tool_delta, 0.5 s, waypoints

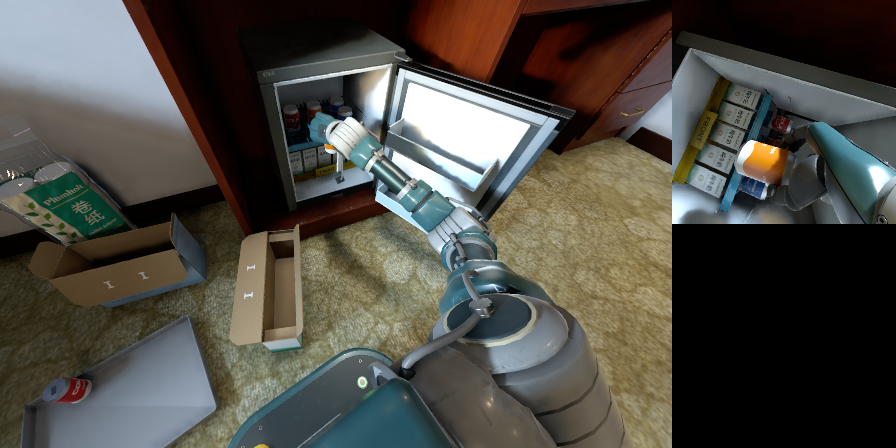R -15 416 683, 29 44 85, -95 2 31, 47, tips 15 16 125, 25 78 126, 7 77 126, -10 43 56, -22 42 51. Base. Head -32 52. Camera 830, 0 79 61, 100 0 0

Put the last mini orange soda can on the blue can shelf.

R459577592499500500485t501519497i498491499m499491497r499500500l500500500 B500500500 E501500
